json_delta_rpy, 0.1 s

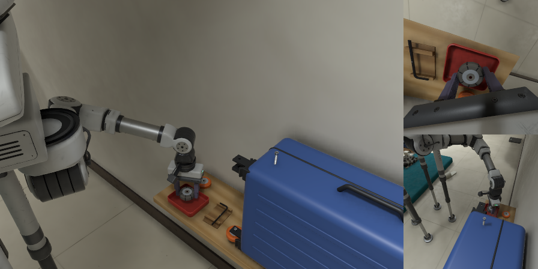R 592 197 46, 0 0 -100, -79 62 0, 55. Base. Camera 285 -598 878, 34 75 -57, 90 -43 -2

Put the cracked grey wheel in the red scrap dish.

{"arm": {"position": {"x": 0.4, "y": -1.0, "z": -7.4}, "grip": 0.41}}
